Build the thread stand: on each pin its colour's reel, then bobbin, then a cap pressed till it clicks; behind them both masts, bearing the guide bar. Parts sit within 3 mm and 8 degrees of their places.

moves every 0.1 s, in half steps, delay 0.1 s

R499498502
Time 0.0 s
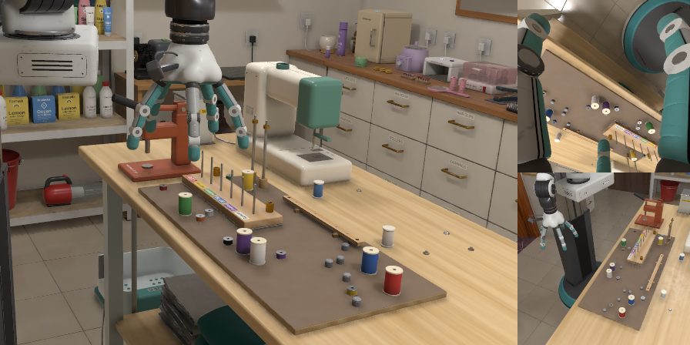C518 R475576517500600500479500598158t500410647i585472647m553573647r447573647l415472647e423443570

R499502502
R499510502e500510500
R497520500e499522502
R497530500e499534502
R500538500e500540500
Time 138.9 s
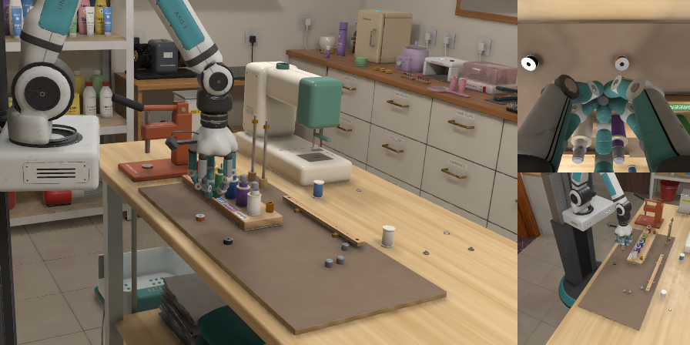C518 R481631621501600499542500591010t500486646i512496646m507510646r493511646l487496646e418490603

R534462588
R537466583
R532470574
R523482553
R514494530
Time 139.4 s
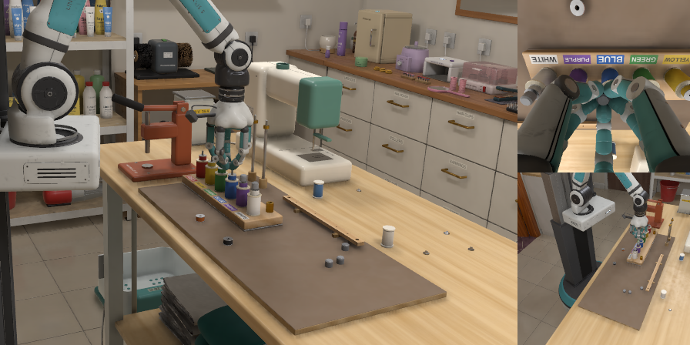C518 R490623642500600499542501591010t500486646i512496646m507510646r493511646l487496646e422492609

R507498511
hold
R498498499
hold
R498500499
R500504497503500500500
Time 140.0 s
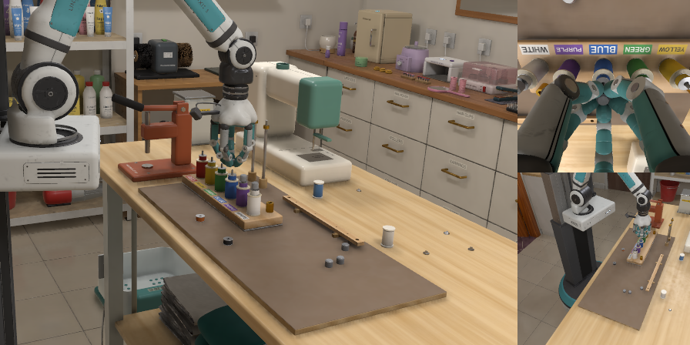C518 R491623644500600500542500591010t500486646i512496646m507510646r493511646l487496646e423492610

R500508497504500501500
R500508497
R498508499
R498508499m493487492r506488493l516503491
R498508496
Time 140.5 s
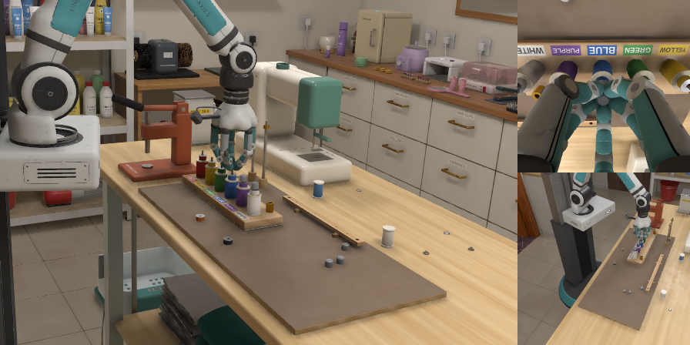C518 R491626644499600502542499591010t500486646i512496646m507510646r493510646l487496646e424493610

R498508496
R497508497
R498508499
R498508499
R497508497
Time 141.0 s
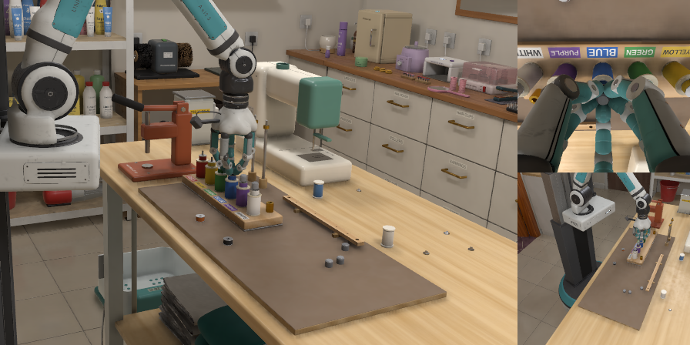C518 R491628644499600502542499591010t500486646i512496646m507510646r492510646l488495646e426494611

R497510497
R497508497r507490493l515505490
R497502497
R497500497
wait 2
Rt500506497i492502495m496492495r504493496l510503495
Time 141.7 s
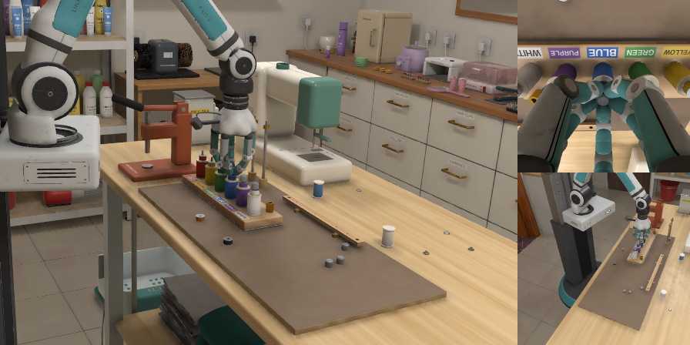C518 R491628644500600502542499591010t500486646i512496646m507510646r492510646l487496646e426494611

R497502497500502500500t500501499i498500499m499499499r501499499l502501499
Rt500499500i501500500m500501500r500501500l499500500
Rr500501500
Rt500499500i501500500m501500500r500501500l499500500
R498498499t500499500m501501500r499501500
R500482497t500496500i504499500m503503500r497503500l496499500
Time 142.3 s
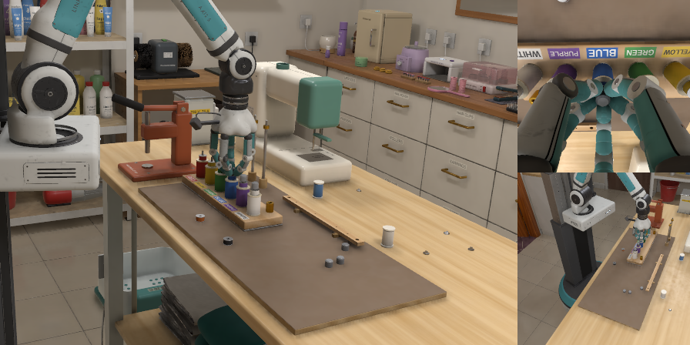C518 R491628644500600501543499590014t500484646i514496646m508512647r492512646l485495647e426494611

R502466494501504498500t500493500i506498500m505506500r496505500l494498499
R519452477501508498500t500495500m504505500l494498499
R539452460500512500500t500498500l496499500
R559476445500514500500
R569504435499514502500
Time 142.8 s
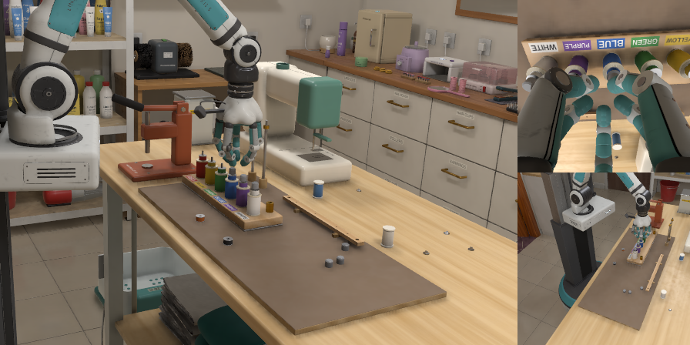C518 R497619638500600502549498587026t500478646i520494646m512517646r488517646l479493646e424492607

R575520432499514502500
R576524431498514499500l501500500
R572524430498514499500
R569524427498514499500
R564524423500514497500
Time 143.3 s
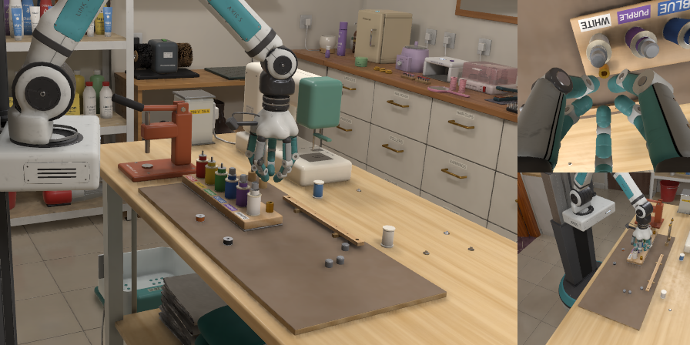C518 R517625620499600501560499580027t500479646i520494646m513517646r487517646l480493646e440499604

R558524418500514497500
R549524413498514499500
R543526411498514499500
R538526407498514499500
R535524404498514499500
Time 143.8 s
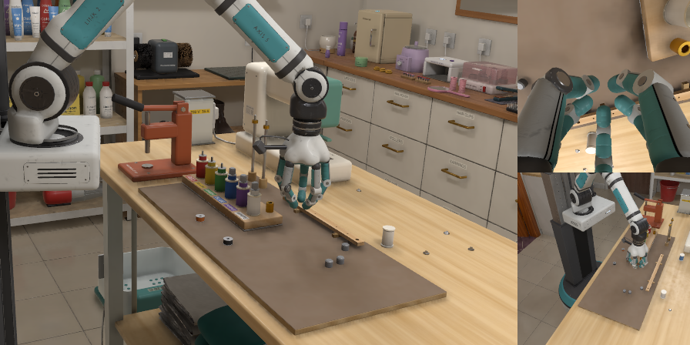C518 R533633594500600501571499570027t500479646i520494646m513517646r487517646l480493646e452507595

R533524405498514499500
R533524408498514499500
R532526412498514499500
R527526424498514499500
R517528452498510499500
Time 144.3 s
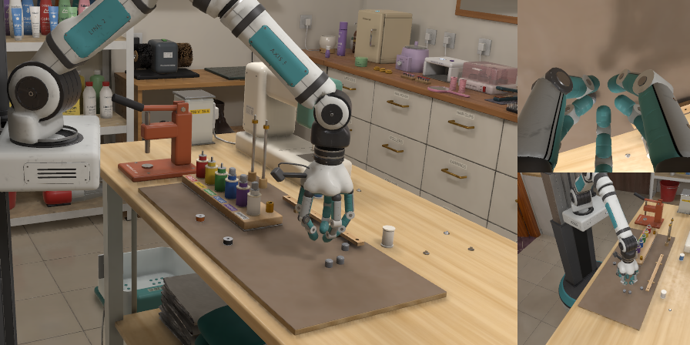C518 R541640570500600501580500560027t500479646i520494646m513517646r487517646l480493646e461517584

R505526478498506499500
R499516494498504499500
hold
R499500502
hold
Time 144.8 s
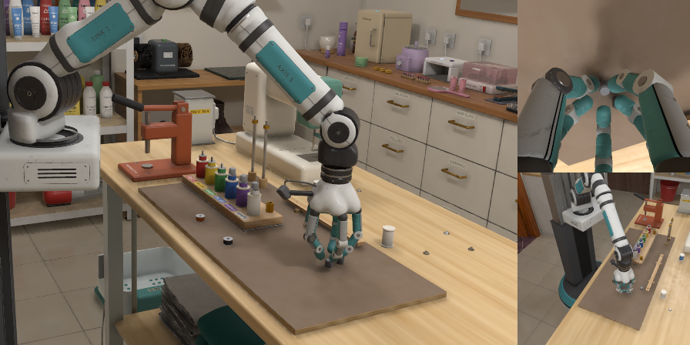C518 R542644567500600500582500557027t500479646i520494646m513517646r487517646l480493646e463519583

hold
R497504500
R497510500
R499516502
R500518500
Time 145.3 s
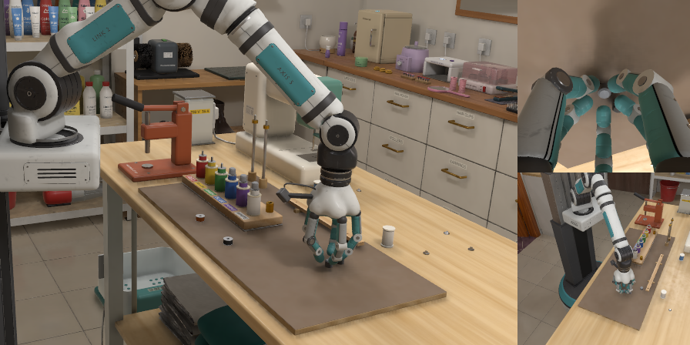C518 R542647567500600500582500557027t500479646i520494646m513517646r487517646l480493646e464521583

R498514499
R498508499
hold
hold
hold
R497498500500498500500t500503500i498501500m498497500r502498500l502501500
